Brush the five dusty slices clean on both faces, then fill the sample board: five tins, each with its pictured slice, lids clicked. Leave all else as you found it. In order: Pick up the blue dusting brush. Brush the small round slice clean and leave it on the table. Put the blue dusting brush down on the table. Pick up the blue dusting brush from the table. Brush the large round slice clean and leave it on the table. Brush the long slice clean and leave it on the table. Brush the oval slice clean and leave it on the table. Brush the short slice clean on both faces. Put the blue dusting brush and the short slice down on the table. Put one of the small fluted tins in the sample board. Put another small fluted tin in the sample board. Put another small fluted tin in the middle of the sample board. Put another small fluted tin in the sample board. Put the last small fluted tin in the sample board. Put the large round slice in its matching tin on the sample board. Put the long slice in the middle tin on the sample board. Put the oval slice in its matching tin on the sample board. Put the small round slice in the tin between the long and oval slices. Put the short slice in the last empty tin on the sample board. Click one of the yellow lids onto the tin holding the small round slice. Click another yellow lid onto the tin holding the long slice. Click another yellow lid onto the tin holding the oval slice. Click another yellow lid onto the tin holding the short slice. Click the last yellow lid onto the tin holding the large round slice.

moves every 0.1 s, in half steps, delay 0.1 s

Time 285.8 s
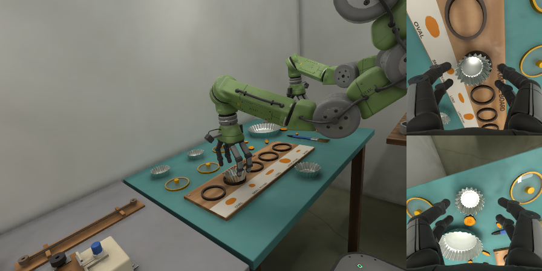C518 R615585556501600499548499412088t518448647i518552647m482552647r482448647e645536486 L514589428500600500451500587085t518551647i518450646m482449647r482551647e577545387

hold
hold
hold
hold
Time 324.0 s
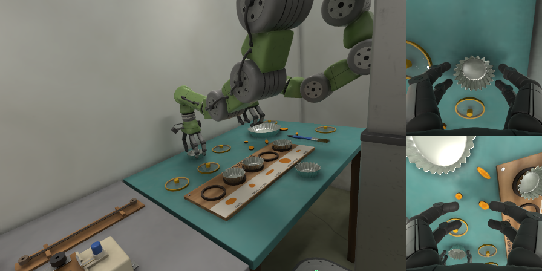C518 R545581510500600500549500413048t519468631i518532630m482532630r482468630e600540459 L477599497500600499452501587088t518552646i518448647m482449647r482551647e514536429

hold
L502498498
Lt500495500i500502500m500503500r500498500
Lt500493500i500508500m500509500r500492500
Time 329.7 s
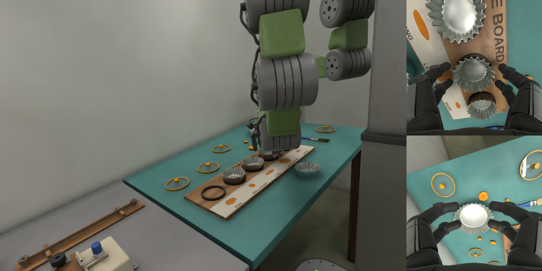C518 R598566559500600500548500412048t519468631i518532630m482532630r482468630e609524485 L552594465499600500452500587087t519552646i518449647m482449647r482551647e542551391

R592496465500504498500 L526464472500556500500
R590496465500506498500 L528470468500564500500
R588496465 L528472468500566500500
R588494467498504498500 L528474468500566500500
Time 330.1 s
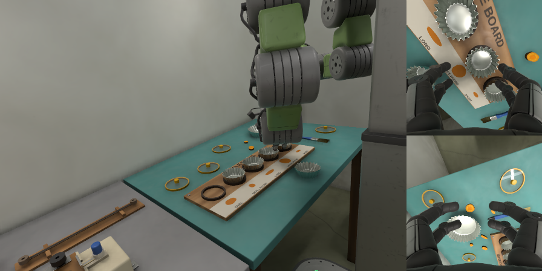C518 R617565552500600501545501411048t519468631i518532630m482532630r482468630e615524478 L557585460499600501484499599087t519552646i518449647m482449647r482551647e542546388

R568496475e518510490 L522478474500550498500
R536498484 L512488484498526498500
L502498494498506500500
hold
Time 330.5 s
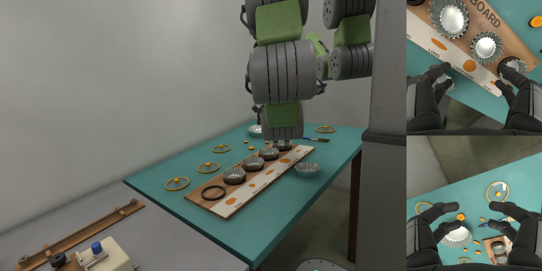C518 R631565547500600500544500410048t519468631i518532630m482532630r482468630e619526475 L561581455500600501519499598087t519552646i518449647m482449647r482551647e542543384

R496498498500502500500
R498498498
hold
B496501500
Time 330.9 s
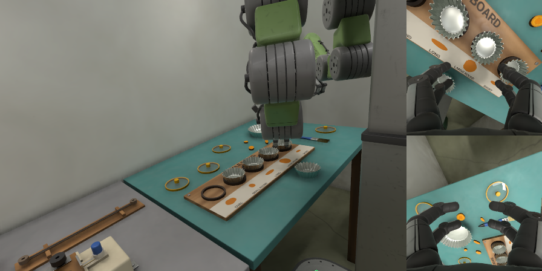C518 R631565547500600500543500410048t519468631i518532630m482532630r482468630e619525475 L561581455500600500519500598087t519552646i518449647m482449647r482551647e542542385

L500498498 B485505500
B470509500
B456513500
B449516500
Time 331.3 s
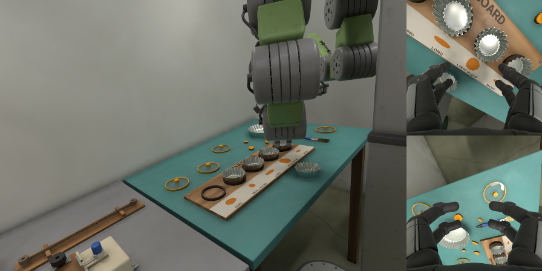C518 R633566543500600499543499410048t519468631i518532630m482532630r482468630e622525469 L563581451500600499519501598087t519552646i518449647m482449647r482551647e544542379

B448516499
B455514499
Le498488498 B468509500
B485505500
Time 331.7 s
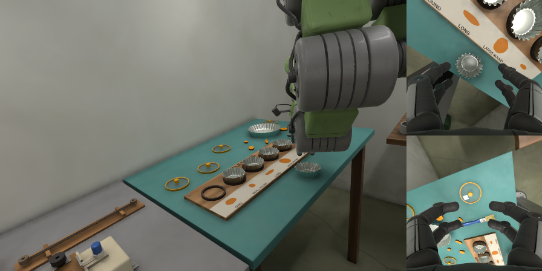C518 R644564520500600501543501410048t519468631i518532630m482532630r482468630e631525449 L573580429499600501519499598087t519552646i518449647m482449647r482551647e553542359

Re500502500 Le498486494
hold
hold
hold
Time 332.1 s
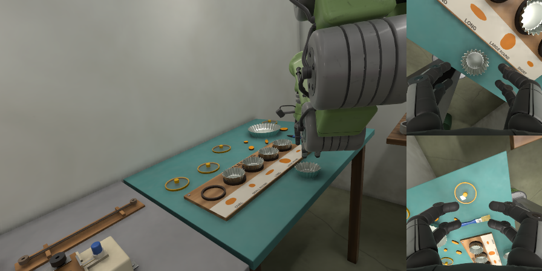C518 R644565519500600500543500410048t519468631i518532630m482532630r482468630e633526446 L574581427500600500519500598087t519552646i518449647m482449647r482551647e555540355

hold
hold
hold
hold
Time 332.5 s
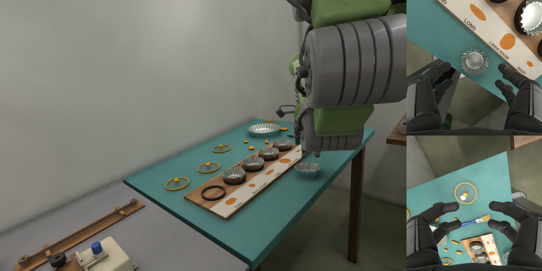C518 R645564518500600500543500410048t519468631i518532630m482532630r482468630e632526446 L574581426500600500519500598087t519552646i518449647m482449647r482551647e555540355

hold
hold
L500528498500510500500
L498558498500520500500
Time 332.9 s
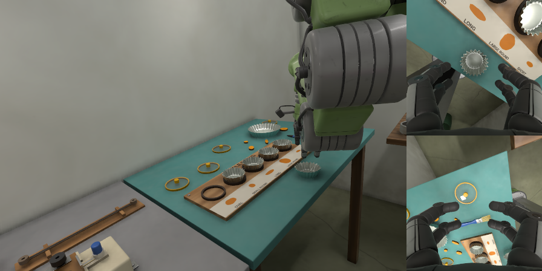C518 R644565519500600500543500410048t519468631i518532630m482532630r482468630e633526446 L574581427500600500519500598087t519552646i518449647m482449647r482551647e555540355

L498572498500524500500
L498568500500522500500
L498558500502514498500
L498544498
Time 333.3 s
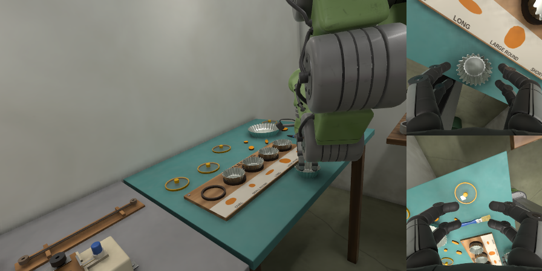C518 R645565518500600500543500410048t519468631i518532630m482532630r482468630e633526446 L574594427500600499534501594087t519552646i518449647m482449647r482551647e555546354

L498524498
L500508498
hold
hold
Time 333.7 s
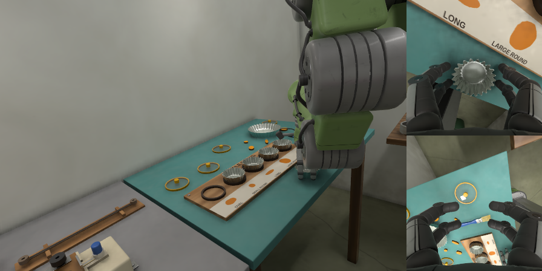C518 R644565518500600500543500410048t519468631i518532630m482532630r482468630e633526446 L574600427500600500536500593087t519552646i518449647m482449647r482551647e554548353

Lt500494500i500503500m500503500r500497500
Lt500492500i500508500m500508500r500492500
Li500511500m500511500r500489500
Lt500498500i500505500m500505500r500495500
Li500505500m500505500r500495500
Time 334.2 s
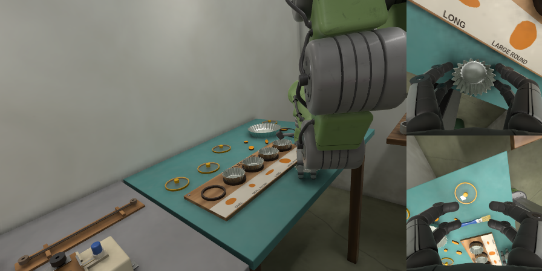C518 R645565518500600500543500410048t519468631i518532630m482532630r482468630e633526446 L574600427500600500536500593074t519545646i518455647m482455647r482545647e554548353

hold
Lt500498500
Lt500499500
Lt500490499i500514498m500514498r500486498
Lt500498500i500501500m500501500r500499500
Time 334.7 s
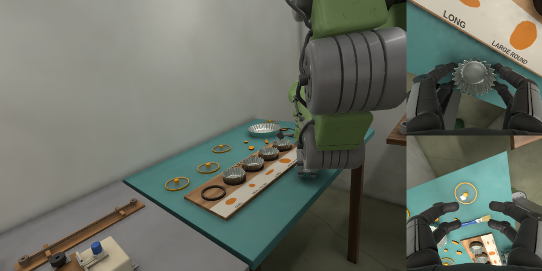C518 R645565518500600500543500410048t519468631i518532630m482532630r482468630e633526446 L574600427500600500536500593068t519544646i518460647m482460647r482540647e554548353

L500496498t500495500i500507499m500507499r500493499
L500476498t500501501i500495501m500494501r500505501
L498454496i500495500r500505500
L488438496500498500500t500501500i500494500m500494500r500506500
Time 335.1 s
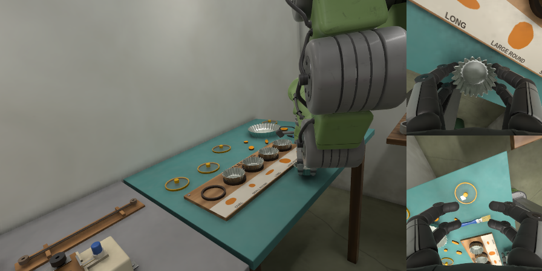C518 R645565518500600500543500410048t519468631i518532630m482532630r482468630e633526446 L574597427501600500536499593061t519540647i518462647m482463647r482538647e554548353

L470436496498494500500i500498500m500498500r500502500
L440456497500486502500
L410480497500480502500i500501500m500501500r500499500
L394496497500476500500
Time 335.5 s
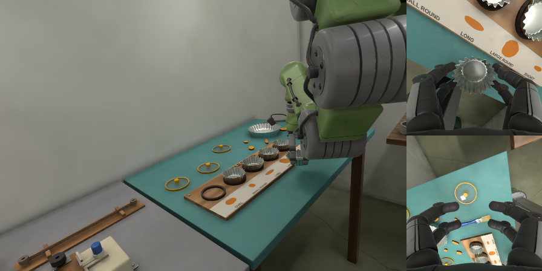C518 R645565518500600500543500410048t519468631i518532630m482532630r482468630e633526446 L565587427500600500529500596065t519540647i518459647m482459647r482541647e554543353

L390500495500474500500r500499500
L392500493500474502500
L392500489500474502500
L392500483500474502500
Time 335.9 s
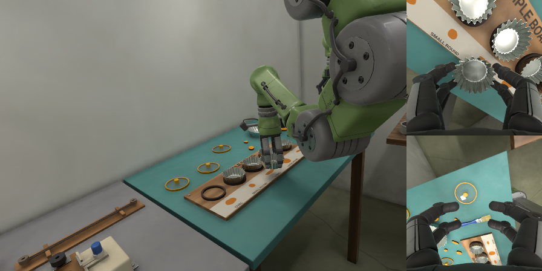C518 R644565518500600500543500410048t519468631i518532630m482532630r482468630e633526446 L543587426501600500511499599065t519541647i518459646m482459647r482541647e554542352

L392500479500474502500
L394498473500472502500
L396500469500472502500
L396500463498472502500
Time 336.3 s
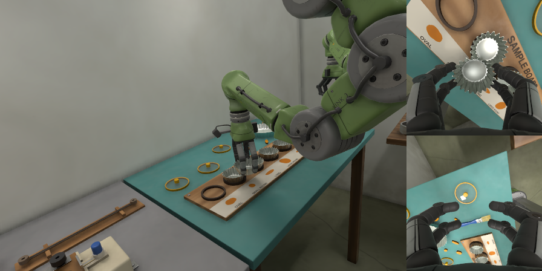C518 R644565518500600500543500410048t519468631i518532630m482532630r482468630e633526446 L521587422501600501491500600065t519541647i518459646m482459647r482541647e553542353

L396500459498472502500
L402502459500472502500
L412510463500476504500
L442532475500484502500
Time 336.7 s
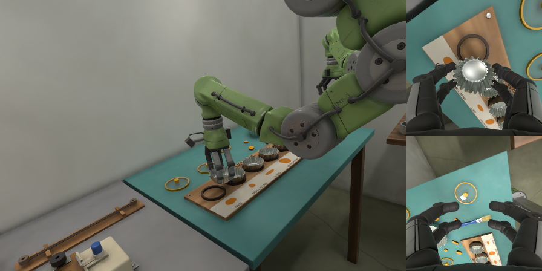C518 R644565518500600500543500410048t519468631i518532630m482532630r482468630e633526446 L500587414501600501472500596065t519541647i518459646m482459647r482541647e549541357

L470550488
L492548496
L498532498
L502516498
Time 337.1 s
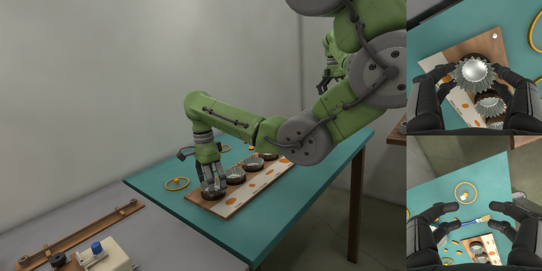C518 R644565518500600500543500410048t519468631i518532630m482532630r482468630e633526446 L494596412501600500467500595065t519541647i518459646m482459647r482541647e547545358

L500504498500500502500
hold
hold
L500500498t500506500i500494500m500495500r500506500
Lt500511500i500490500m500490500r500511500
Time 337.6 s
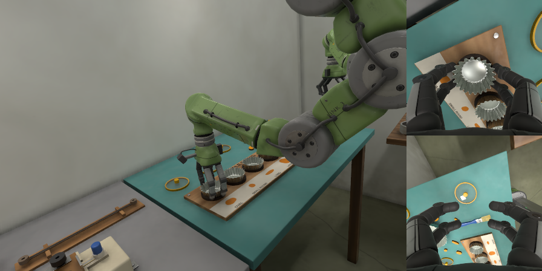C518 R644565518500600500543500410048t519468631i518532630m482532630r482468630e633526446 L494597412500600500467500595065t519540647i518459646m482459647r482541647e548546357

Lm500490500r500510500
Lt500505500i500494500
hold
hold
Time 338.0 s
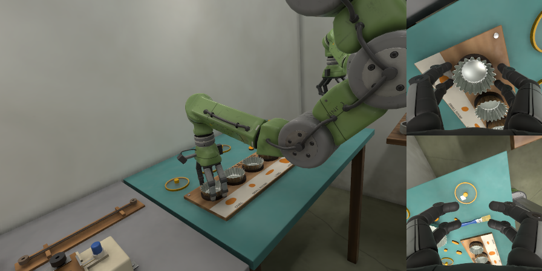C518 R644565518500600500543500410048t519468631i518532630m482532630r482468630e633526446 L494597412500600500467500595085t519551647i518450647m482450647r482551647e548546357

R484510510 L500482498
R456528529502498498500 L500452498
R435542545502496496500e480520534 L500448498
R427546551502494496500e478514534 L500470500
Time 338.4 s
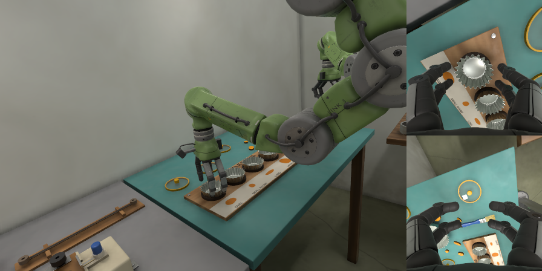C518 R639569522501600500544500410048t519468631i518532630m482532630r482468630e631528448 L494591411500600500467499595085t519551647i518449647m482449647r482551647e547544358

R425546553
R427546551504496498500
R427544551504496498500
R427546551504496498500
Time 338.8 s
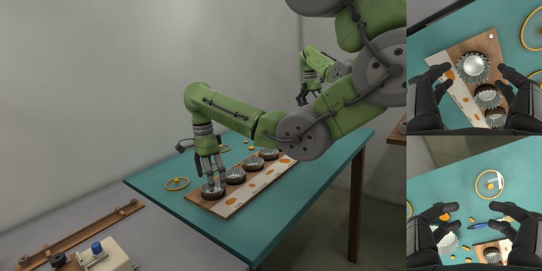C518 R624579534504600500547499412048t519468631i518532630m482532630r482468630e626531457 L494589412500600500467500595085t519551647i518449647m482449647r482551647e547543358

R427546551504496498500
R427546551504494498500
R429546551
R433546547504498500500
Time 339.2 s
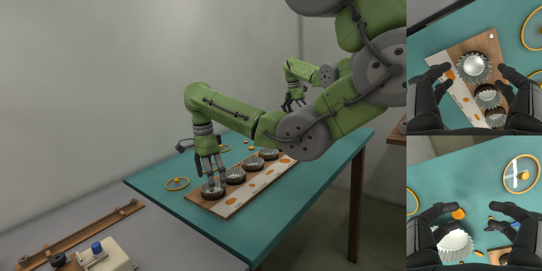C518 R609589545506600501550498413048t519468631i518532630m482532630r482468630e620532467 L494589412500600500467500595085t519551647i518449647m482449647r482551647e547543358

R448536535
R470520520
R488506506
hold
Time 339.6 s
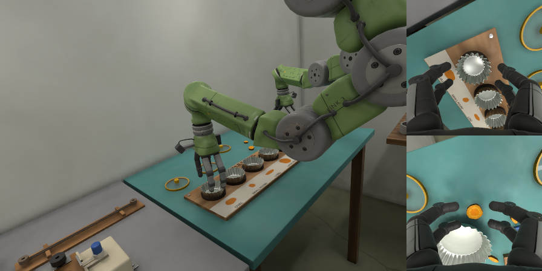C518 R599595552506600502550499413048t519468631i518532630m482532630r482468630e614530475 L494589412500600500467500595085t519551647i518449647m482449647r482551647e547543358

hold
hold
L500500498
R500500498
R500504498500502500500 Lt500496500i500503500m500502500r500497500
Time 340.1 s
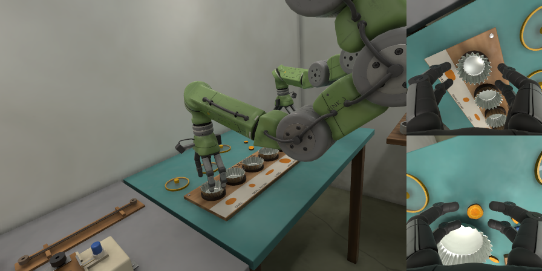C518 R599595552505600503550500413048t519468631i518532630m482532630r482468630e614530475 L494589412500600500467500595085t519551647i518449647m482449647r482551647e547543358

R502530496500510500500 Lt500490500i500508500m500508500r500492500
R502556494502520500500 Lt500488500i500512500m500512500r500488500
R502556494502516500500 Li500512500m500512500r500488500
R500534496 Lt500495500i500512500m500512500r500488500
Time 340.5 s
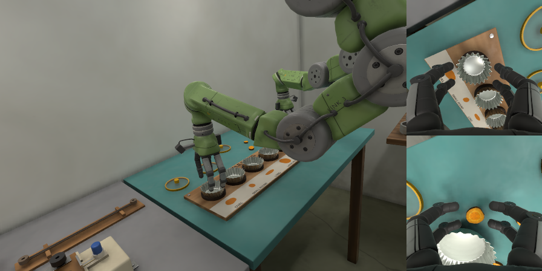C518 R600602551506600502543500410048t519468631i518532630m482532630r482468630e614532475 L494589412500600500467500595070t519542647i518456647m482455647r482544647e547543358

R500514498 Lt500494500i500512500m500512500r500488500
R500504496 Lt500489500i500512500m500512500r500488500
Lt500488500i500505500m500505500r500495500
Rm500500501r500500501 Lt500495500i500505500m500505500r500495500
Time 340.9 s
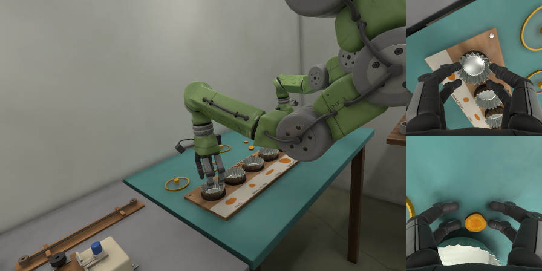C518 R600606551506600503541500409048t519468631i518532630m482532630r482468630e614533475 L494589412500600500467500595047t519533647i518470647m482469647r482530647e547543358

Lt500499500
Rt500503500i500496500m500496501r500504501 Lt500496499i500509498m500509498r500491498
Rt500509500i500490500m500490501r500509500 Lt500498500i500501500m500502500r500499500
R500504496t500501500i500498500m500498500r500502500
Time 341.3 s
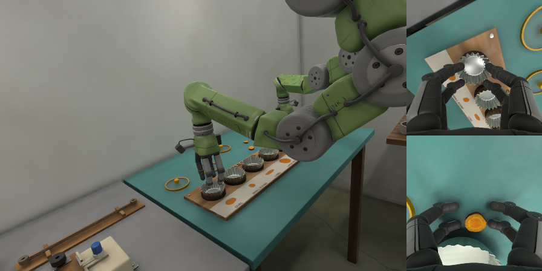C518 R600606551505600503541501409047t519469631i518532630m482532630r482468630e614533475 L494589412500600500467500595035t519527647i518476646m482475647r482525646e547543358

R502502498t500503498i500494498m500493498r500507498
Rt500504498i500492497m500491497r500509497 Lr500501500
Rt500507498i500490497m500489497r500511497 Lm500499500
R500498496i500493498r500510497
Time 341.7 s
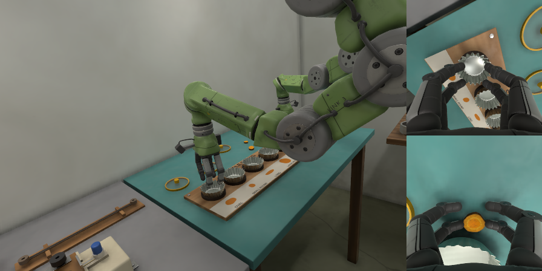C518 R600607551505600503541500409033t519474629i518524629m482526629r482474629e614533475 L494589412500600500467500595034t519526647i518475647m482476647r482525647e547543358

Rm500491497
Rm500491497
hold
R500496498
R500484498
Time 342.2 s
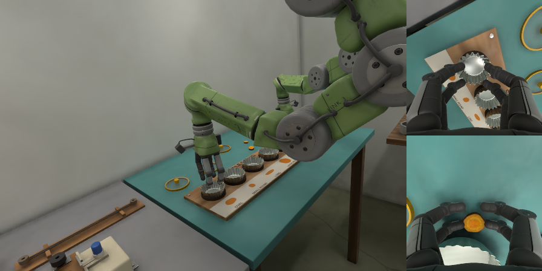C518 R600607551506600503541500409022t519479628i518517627m482525629r482474630e614533475 L494589412500600500467500595034t519526647i518475647m482475647r482525646e547543358

R500464498
R500432496
R494418484
R479436454
